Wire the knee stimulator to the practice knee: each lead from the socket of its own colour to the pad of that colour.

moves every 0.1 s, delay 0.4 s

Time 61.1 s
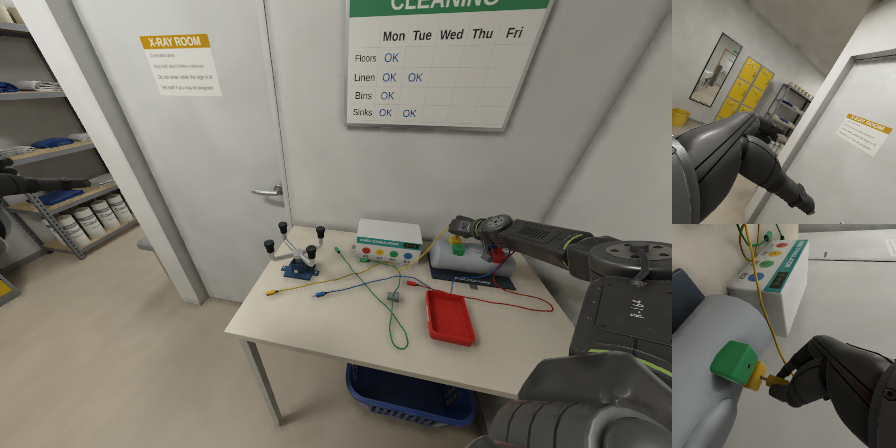C533 R609615412543563565417500555003t514528605i513549606m506538552r491536547l482535543e606558303 L401527323502518598597523493081t513510603i518411604m503411605r489410602l476412586e380533218 E472533

Rt502517494i503482492
Rt502519493i503480491
Rt503521492i504479491
Rt502518493i503482492
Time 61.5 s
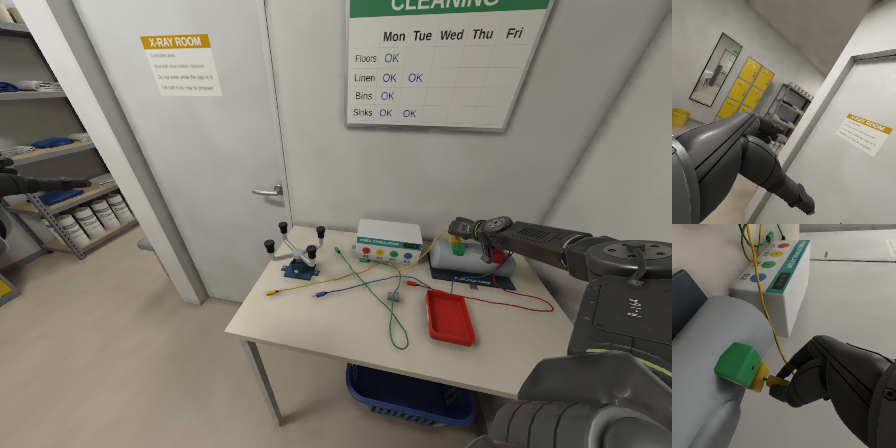C533 R609616412543563565417500556002t514529605i514549607m506538552r491536547l482535543e606558303 L401528323502518598597523493081t513510603i518411604m503411605r489410602l476412586e380533218 E472533

Rt502514495i503486494
Rt501505499i500495498
Rt500499500i496500500
Rt500498500i498501500
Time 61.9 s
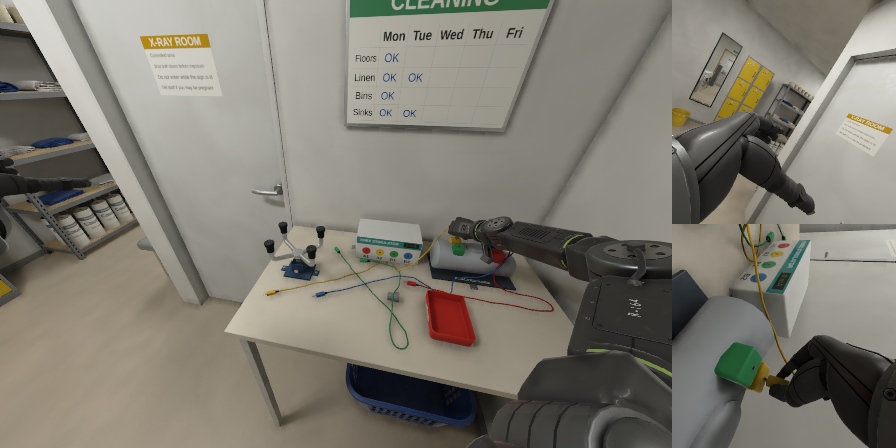C533 R609616411543563565417500555002t514529605i513548606m506538552r491536547l482535543e606558303 L401528323502518598597523493081t513510603i518411604m503411605r489410602l476412586e380533218 E472533

Rt500498500i499501500
Rt500498500i499501500
Rt500496500i499505499m500500501r500499501l500500501
Rt500498500m500497503r500500503l501498502
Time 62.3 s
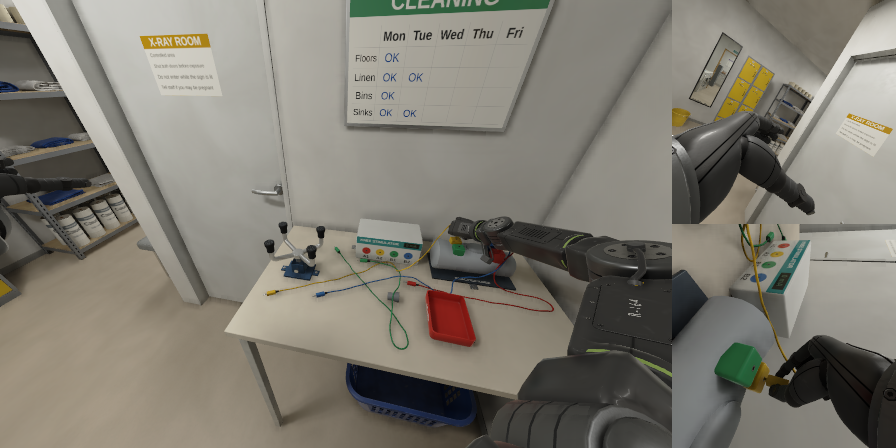C533 R609616411543563565417500555004t514527605i514550606m506538552r491536547l482535543e606558303 L401527323502518598597523493081t513510603i518411604m503411605r489410602l476412586e380533218 E472533

Rt499499500i499503499m500497505r500499504l500499503
Rm500499504r500497504
Ri500499500m500500503r500498503l500499505
Rm500500502r500499503
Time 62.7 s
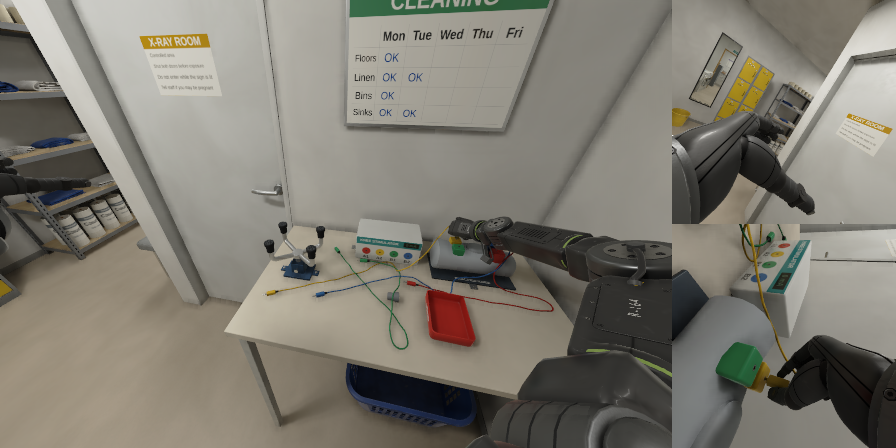C533 R609616411543563565417500555009t514524605i513554606m506537554r491536548l482534544e606558303 L401527323502518598597523493081t513510603i518411604m503411605r489410602l476412586e380533218 E472533

R500497499501500500500
R501493500505500497500m499500502r500500502
R501488501508500495500
R501489500508500495500m500500502r500500501
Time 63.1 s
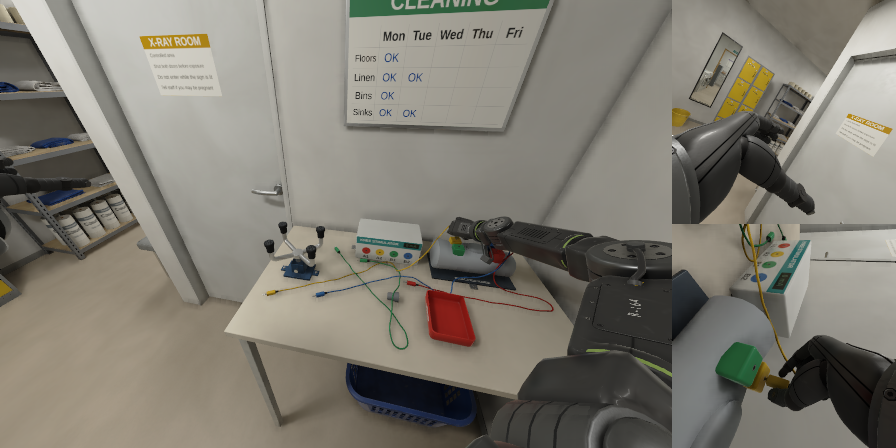C533 R609616411543563565417500555009t513524605i513555605m506536558r491533553l482532549e606558303 L401527323502518598597523493081t513510603i518411604m503411605r489410602l476412586e380533218 E472533

Rm500500502
R500495498
R500497498501500499500m500501501
Rm500501501
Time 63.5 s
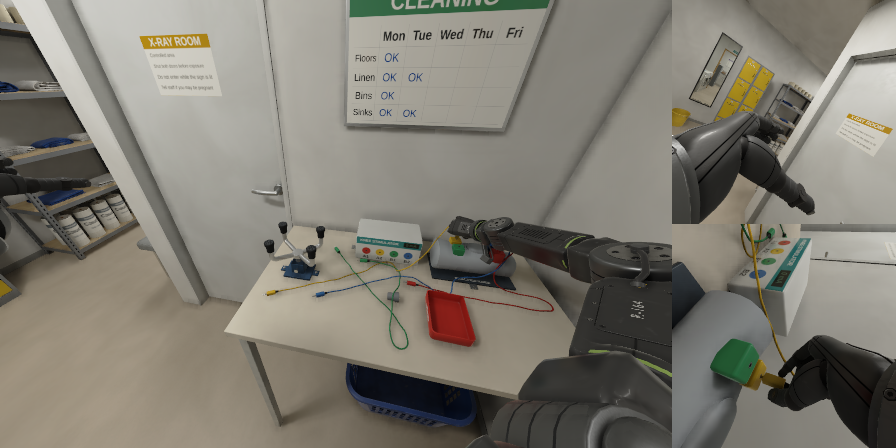C533 R610614412545557568417500555009t513524605i513555605m505535560r491533555l482532550e606559302 L401527323502518598597523493081t513510603i518411604m503411605r489410602l476412586e380533218 E472533

hold
hold
R498497496i500501500
R496496493
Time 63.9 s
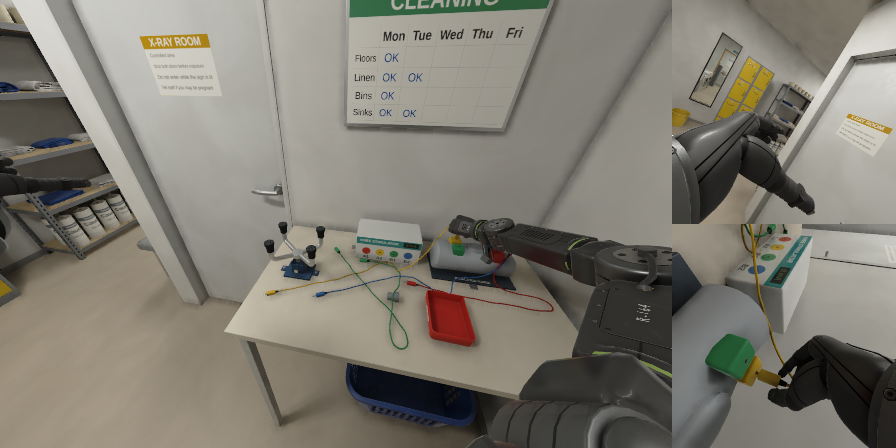C533 R610613412546555569417500555009t513524605i513555605m505536562r491533555l482532550e607559301 L401527323502518598597523493081t513510603i518411604m503411605r489410602l476412586e380533218 E472533

R494496491
R493496489e505495493 Le501500501
R491496489e504492494 Le500500501
R491496488
R490495486
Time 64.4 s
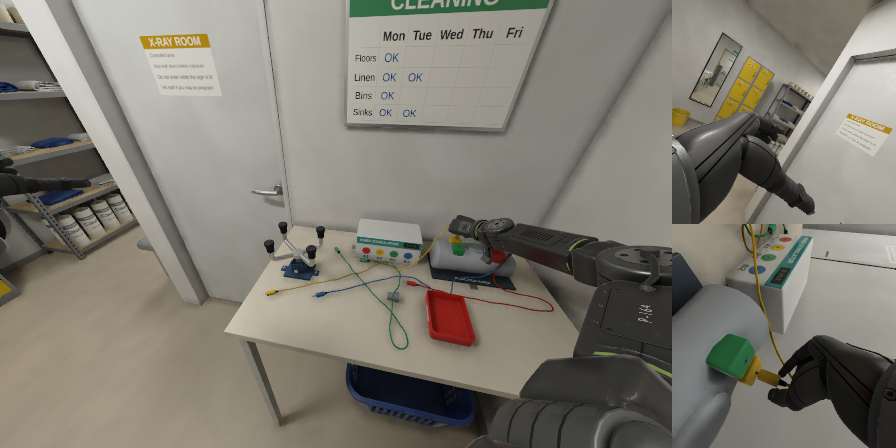C533 R610613411546555569417500555009t513524605i513555605m505536562r491533555l482532550e608559300 L401527323502518598597523493081t513510603i518411604m503411605r489410602l476412586e380533218 E472533

R489495480
R491495479
R495496482
hold
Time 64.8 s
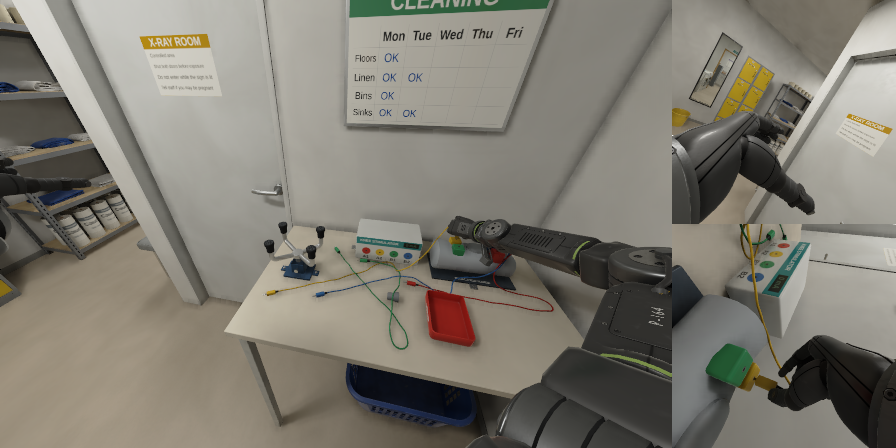C533 R607612409546555570417500555009t513524605i513555605m505536562r491533555l482532550e609556298 L401528323502518598597523493081t513510603i518411604m503411605r489410602l476412586e380533218 E472533

R500499494
hold
hold
hold
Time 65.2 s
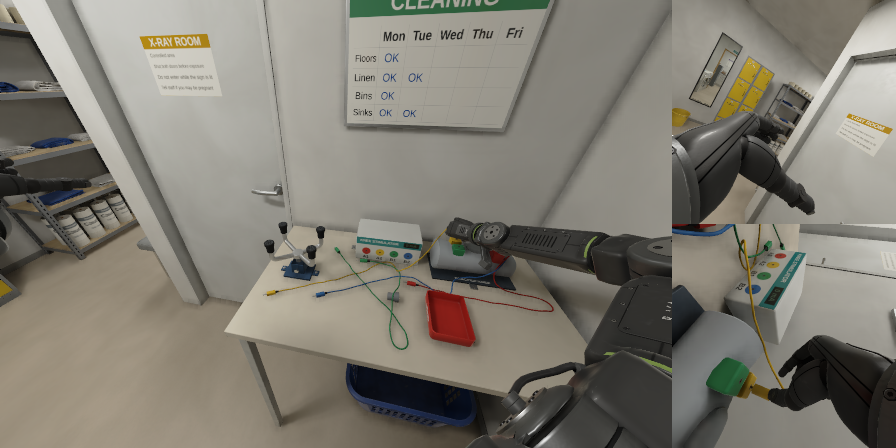C533 R604611404546555570417500555009t513524605i513555605m505536562r491533555l482532550e610550296 L401528323502518598597523493081t513510603i518411604m503411605r489410602l476412586e380533218 E472533

R501498500501501500500
R503498503502501499500
R505499506502502498500
R506499508503502498500
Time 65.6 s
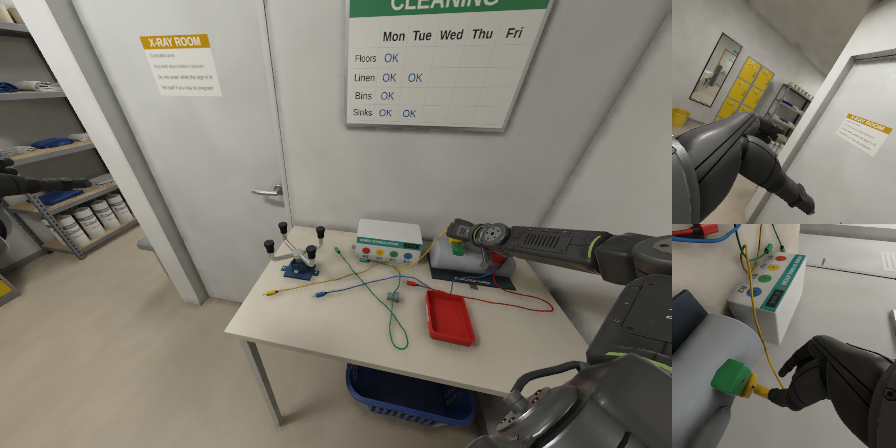C533 R604611404546555569417500555009t513524605i513555605m505536562r491533555l482532550e610550296 L401528323502518598597523493081t513510603i518411604m503411605r489410602l476412586e380533218 E472533

R506499510504502497500
R507498510504502497500e495506508
R507499510504503497500e495507508
R507499510504503497500e495507508
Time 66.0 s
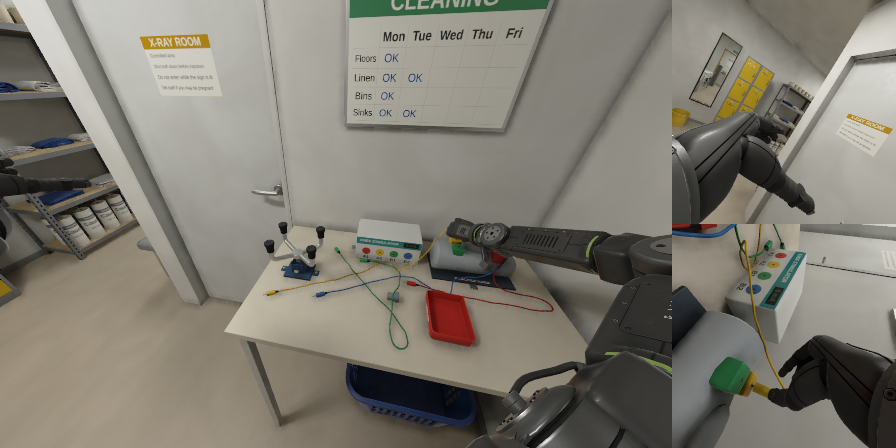C533 R605611405548554570418500557009t513524605i513555605m505536562r491533555l482532550e609551297 L401528323502518598597523493081t513510603i518411604m503411605r489410602l476412586e380533218 E472533

R506499509e496508507
R506498508
R506498506
R505498505501500500500
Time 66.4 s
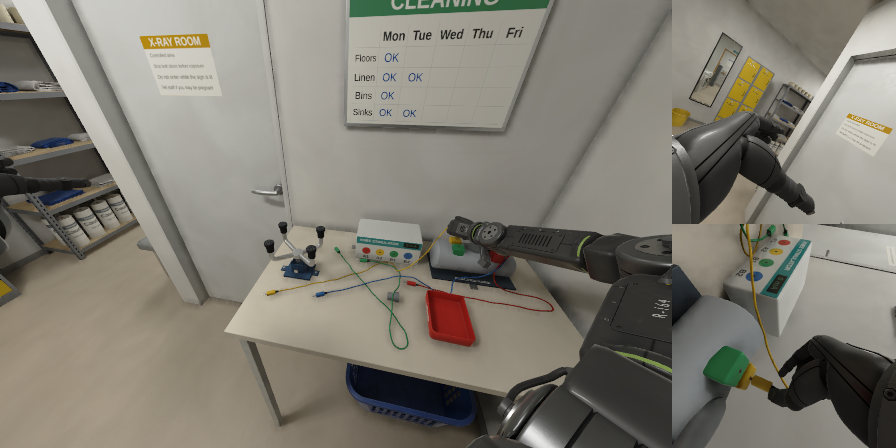C533 R607611409551550570419500559009t513524605i513555605m505536562r491533555l482532550e608553300 L401527323502518598597523493081t513510603i518411604m503411605r489410602l476412586e380533218 E472533

R504498504
R504498503
hold
R501498500
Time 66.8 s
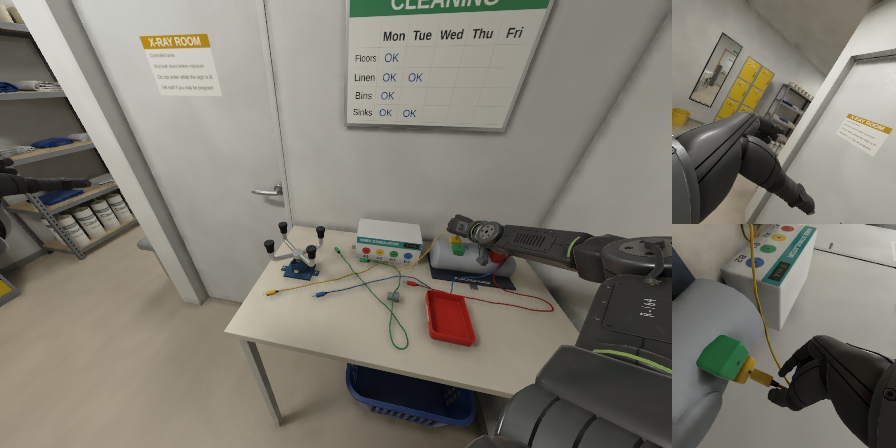C533 R609611412553548570420501560009t513524605i513555605m505536562r491533555l482532550e607556301 L401528323502518598597523493081t513510603i518411604m503411605r489410602l476412586e380533218 E472533

hold
hold
hold
hold
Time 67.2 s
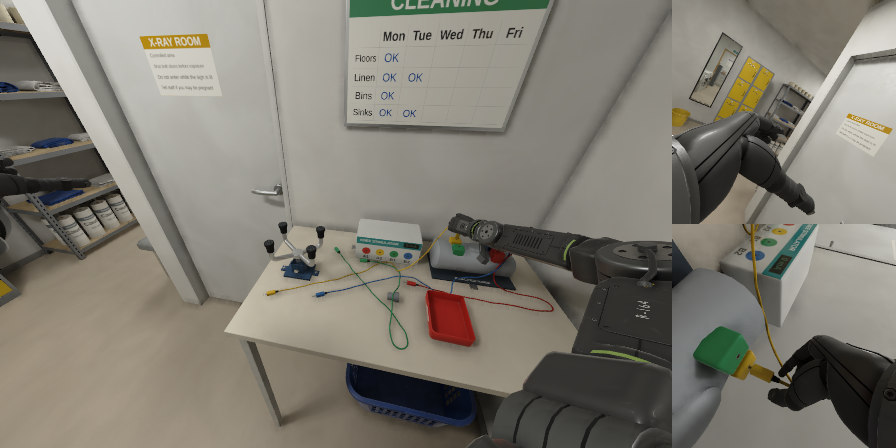C533 R611611413553547571420500560009t513524605i513555605m505536562r491533555l482532550e607557301 L401528323502518598597523493081t513510603i518411604m503411605r489410602l476412586e380533218 E472533

Ri500499500
hold
R499499498t500504500i500497500
Rt500506500i500495500
Rt500506500i500495500
Rt500506500i501494500
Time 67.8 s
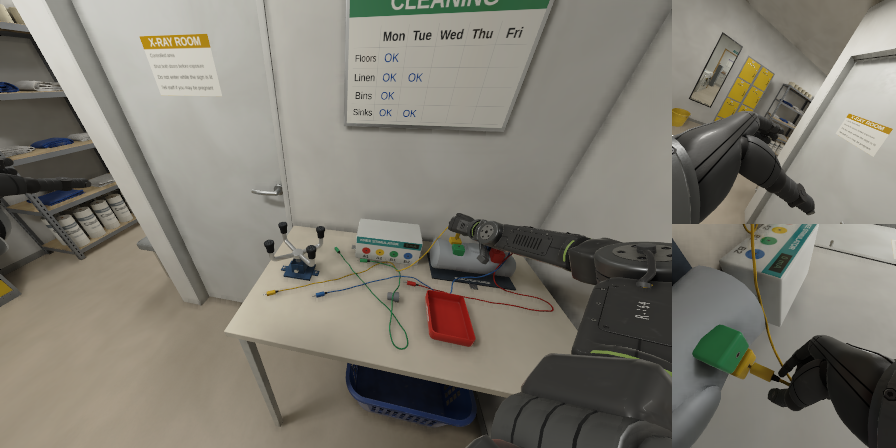C533 R611611414553547571420500560009t513524605i513555605m505536562r491533555l482532550e607558302 L401528323502518598597523493081t513510603i518411604m503411605r489410602l476412586e380533218 E472533

Rt500506500i501494500
Rt500506500i501494500
Rt500504499i501495499
Rt500509497i501492497
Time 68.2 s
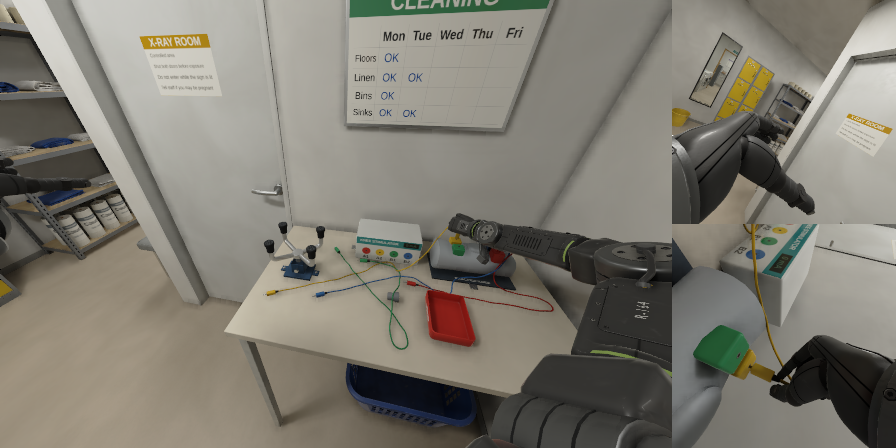C533 R611611414553547571420500560000t513530605i513549606m505536562r491533555l482532550e607558302 L401528323502518598597523493081t513510603i518411604m503411605r489410602l476412586e380533218 E472533

R499499498t501517493i502484493m500500498r500501498l501501498
Rm500500497r500500497e498497502
R499500498t501512496i501488496
R500501498t502512496i499488495m500500497r500500498l500500498
